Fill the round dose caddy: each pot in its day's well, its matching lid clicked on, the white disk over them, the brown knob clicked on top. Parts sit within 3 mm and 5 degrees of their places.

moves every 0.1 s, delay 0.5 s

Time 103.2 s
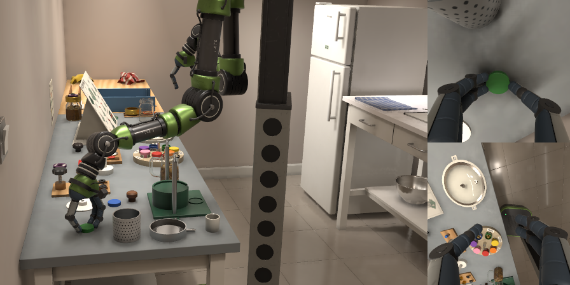C517 R465611817500600500600500505056t500463645i512536647m488536646e514594748 L407672589500600502439502421032t500525644i512475646m488476646e487595649

L503449528500503500500
L504450547500503500500
L505458563500504500500
L506470574500504500500
L506480579500504500500
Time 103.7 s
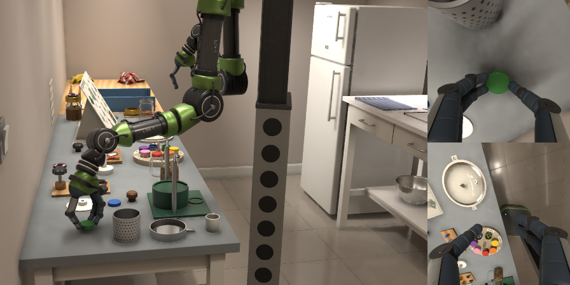C517 R465611817500600500600500505056t500463645i512536647m488536646e514594748 L407667591501600502438502421032t500524644i512475646m488476646e489595650

L506488582500504500500
L506494583500504500500
L507497583501504500500
L507499583501504500500
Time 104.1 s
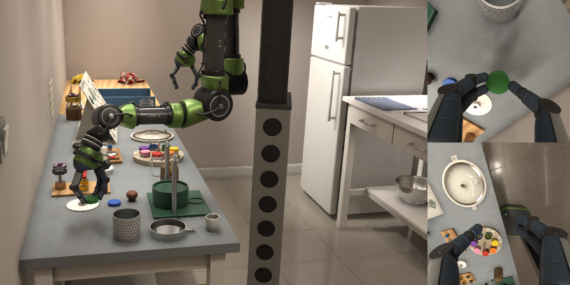C517 R465611817500600500600500505056t500463645i512536647m488536646e514594748 L409653607501600501435501424032t500524644i512475646m488476646e499595655

L508500583501504500500
L509500584501505500500
L511500584501505500500
L512500584501504500500t500478492i500520493
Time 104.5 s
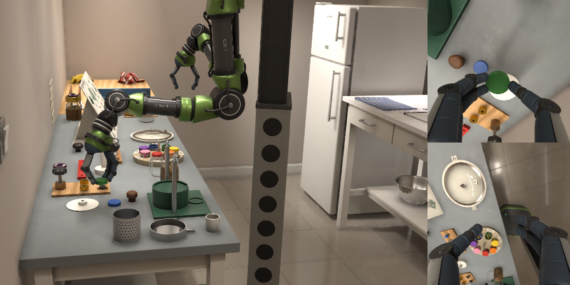C517 R465611817500600500600500505056t500463645i512536647m488536646e514594748 L411650632501600500432501427032t500524644i512475646m488476646e509594654

L513499584501504500500
L515499583501504500500
L517499583501504500500
L519499583501504500500
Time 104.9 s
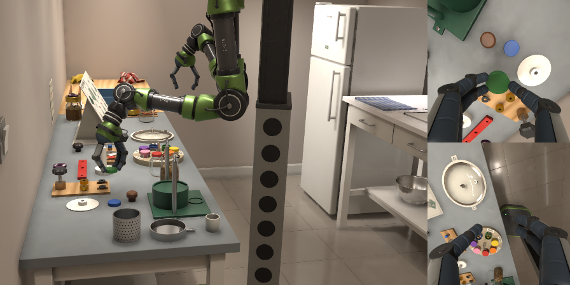C517 R465611817500600500600500505056t500463645i512536647m488536646e514594748 L414650658501600500428501430032t500524644i512475646m488476646e510593648

L520498583501505500500
L521498582500505499500
L523498582500505499500
L524498582500504499500
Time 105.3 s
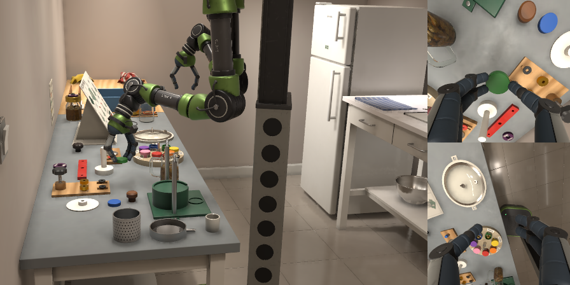C517 R465611817500600500600500505056t500463645i512536647m488536646e514594748 L419650683500600500426500433032t500525644i512475646m488476646e503594646

L526497581501504499500
L527497581501504500500
L528497580501504500500
L528498580501504500500
